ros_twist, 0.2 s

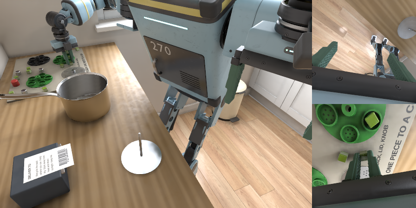R 240 -570 30, -1 0 -100, -100 8 1, 16. L 343 369 303, 0 0 -100, 0 -100 0, 110. Base. Camera 626 392 506, -57 -52 -64, -67 74 -1

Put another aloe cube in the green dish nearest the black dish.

right_twist: {linear: {x: 0.000, y: 0.000, z: 0.014}, angular: {x: 0.00, y: 0.00, z: 0.00}}
right_gripper: {position: 0.015}
left_twist: {linear: {x: 0.000, y: 0.000, z: 0.000}, angular: {x: 0.00, y: 0.00, z: 0.00}}
left_gripper: {position: 0.110}
cmd_vel: {linear: {x: 0.000, y: 0.000}, angular: {z: 0.00}}
